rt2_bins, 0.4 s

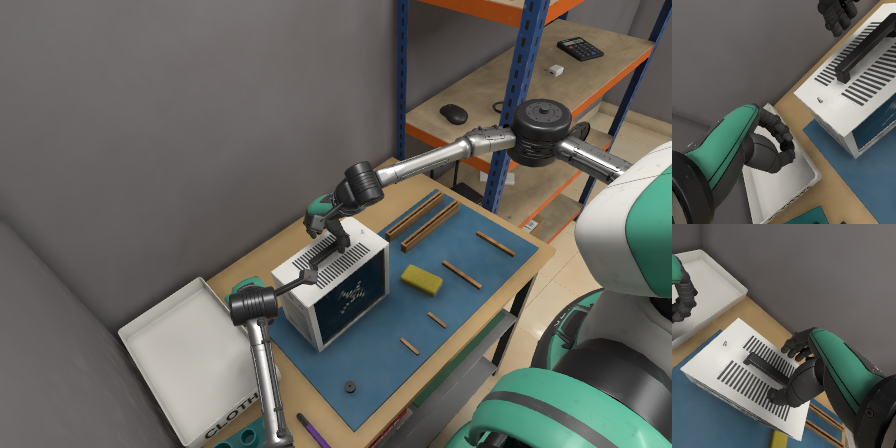R 563 48 269, -3 2 -100, 100 5 -3, 62, tips 15 8 124, 21 86 125, 4 85 125, -12 86 122, -27 87 110. L 551 242 218, 2 -4 -100, -97 26 -3, 14, tips 15 -32 125, 23 -58 125, 6 -64 126, -10 -43 56, -22 -42 51. Base. Camera 67 414 957, 54 -43 -72, -69 -71 -10

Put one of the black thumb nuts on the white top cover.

0 128 128 128 128 128 128 91 128 128 128 128 128 128 128 128 128 128 128 128 128 128 128 121 136 159 134 132 84 255 128 128 128 128 128 128 128 128 128 128 128 128 128 128 128 128 128 128
